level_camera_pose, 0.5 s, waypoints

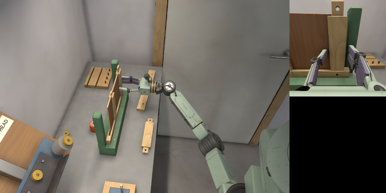R -102 890 976, -99 0 12, 12 0 99, 62. Base. Camera 1059, 1 71 71, 100 -1 0
R474723494401500512512500599062 B500500500

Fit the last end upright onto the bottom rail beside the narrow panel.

R482723493401501512512500599061
